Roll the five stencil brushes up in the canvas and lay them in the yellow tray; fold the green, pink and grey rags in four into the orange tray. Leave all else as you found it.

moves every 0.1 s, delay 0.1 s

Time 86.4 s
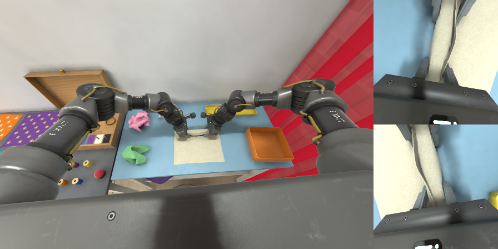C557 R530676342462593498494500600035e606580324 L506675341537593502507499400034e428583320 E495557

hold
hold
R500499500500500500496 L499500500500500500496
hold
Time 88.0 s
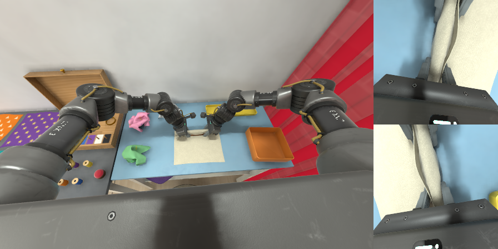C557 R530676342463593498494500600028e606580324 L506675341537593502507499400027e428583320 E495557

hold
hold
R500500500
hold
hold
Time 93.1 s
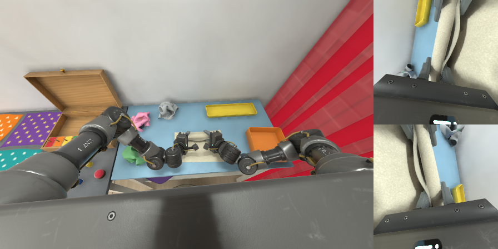C557 R530671340458549576497415553026e617614296 L506671338532550580503584446024e434602312 E495557

L500500499e491511493
Le482523484
Le478529479
Le479529476
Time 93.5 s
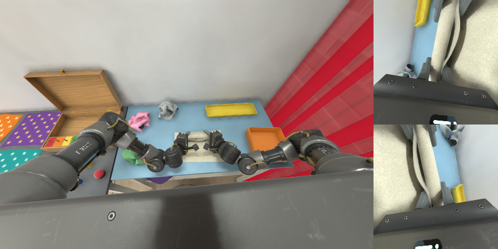C557 R530671340458550576497415553026e617614296 L506671338532550580503584446024e430607309 E495557

L500500500e481530473
Le484530470
Le486529469
Le489528468
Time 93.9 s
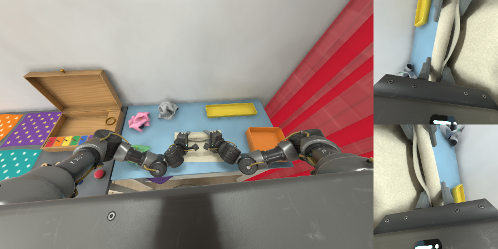C557 R530671340458550576497415553026e617614296 L506671338532550580503584446024e422619298 E495557

Le492527466
Le495526464
Le498525463
Le501524461
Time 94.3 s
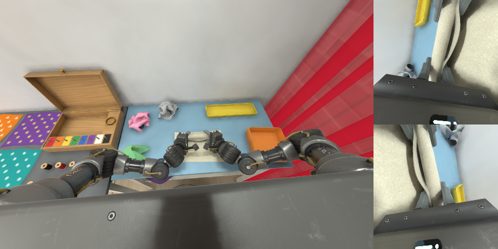C557 R530671340458550576497415553026e618614296 L506671338532550580503584446024e419630284 E495557

Le504522461
Le507521461
Le511520461
Le514517460
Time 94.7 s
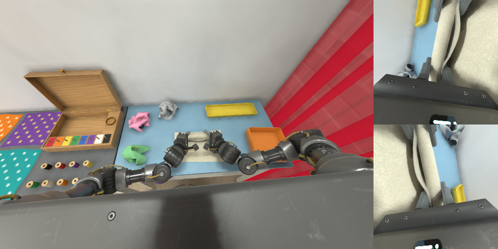C557 R530671340458550576497415553026e618614296 L506671338532550580503584446024e420640268 E495557

R500497498502500500500 L501497498502500500500e512511470
R500495496505499500500 L500495496506500500500e506506483
R500493494508499501500 L500493495509500500500
R500492493509500501500 L500492494510500500500
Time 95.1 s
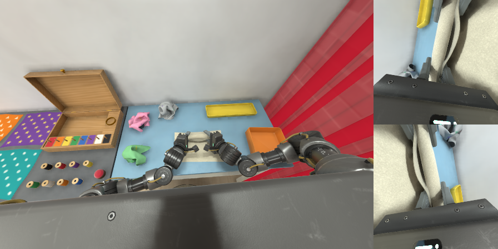C557 R530670339457546578496413549026e617615295 L506670337532546583503587451024e424645255 E495557

R500491493511500501500 L501491493510500500500
R501490492512500501500e498518478 L501490492511500500500
R501490491512501501500e500519472 L501490491512500501500
R502490491512501501500e500518472 L501490491512499501500
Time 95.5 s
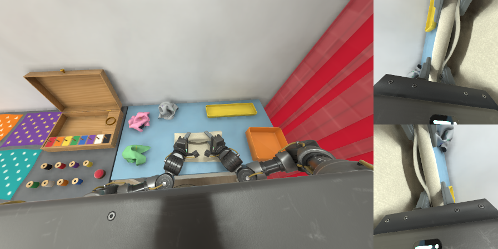C557 R530666336457533584498406535026e616621288 L506666334532533589502594465024e425646251 E495557

R501490491512500500500e500515474 L501490491512499500500
R500490491512500500500e500514475 L501490491512500500500
R500490492511500501500e498511478 L501490492511500501500
R500491493511500501500e498509482 L500491493510500501500
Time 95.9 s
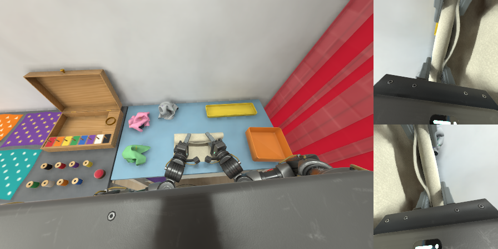C557 R530662332457518588498402519026e616628277 L506662331531517593501598481024e426647247 E495557

R500493494509500501500e498507486 L501493494509500500500
R500495495506500501500e499505489 L500495495507500500500
R500497497504500501500e500503492
L500499499
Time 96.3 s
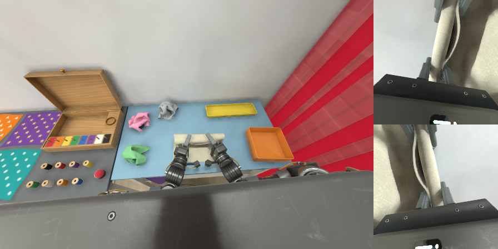C557 R530659330457507590500400508025e616631271 L507659328531507595501600493024e427648245 E495557

hold
hold
hold
L500500500500500500526
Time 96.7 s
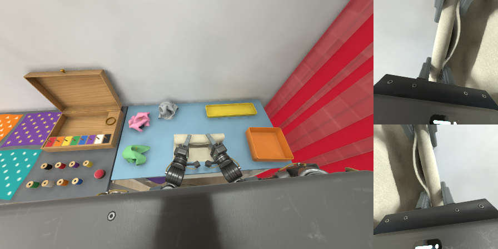C557 R530659330457506590500400507025e616631270 L507659328531507595501600493024e427648245 E495557

R500499500
hold
hold
hold
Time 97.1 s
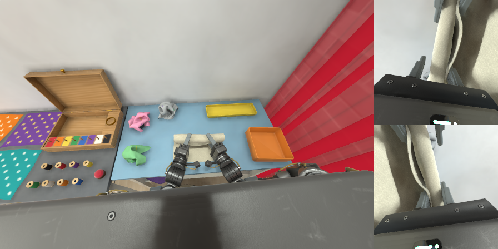C557 R530659330457506590500400507025e616631270 L507659328531507595501600493050e427648245 E495557

hold
hold
hold
L499500499500500500512
L499500498
